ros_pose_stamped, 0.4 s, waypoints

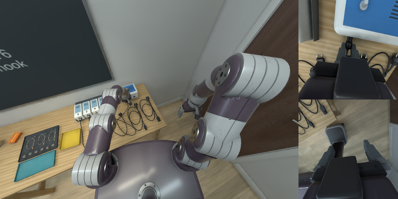R 290 -295 315, 0 0 -100, 0 -100 0, 94. L 632 136 57, 25 8 -96, 28 -96 0, 19. Base. Camera 16 -11 906, 58 -8 -81, -13 -99 0
right_pose: {position: {x: 0.2900, y: -0.2950, z: 0.3145}, orientation: {x: -1.000, y: 0.000, z: 0.001, w: 0.001}}
right_gripper: {position: 0.0940}
left_pose: {position: {x: 0.6316, y: 0.1359, z: 0.0569}, orientation: {x: -0.981, y: -0.142, z: -0.132, w: 0.020}}
left_gripper: {position: 0.0192}
base: {forward: 0.0000, left: 0.0000, turn_left: 0.000}

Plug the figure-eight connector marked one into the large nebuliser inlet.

right_pose: {position: {x: 0.2900, y: -0.2952, z: 0.3144}, orientation: {x: -1.000, y: 0.000, z: 0.000, w: 0.000}}
left_pose: {position: {x: 0.6368, y: 0.1368, z: 0.0574}, orientation: {x: -0.981, y: -0.142, z: -0.133, w: 0.020}}
left_gripper: {position: 0.0001}
base: {forward: 0.0001, left: 0.0000, turn_left: 0.000}
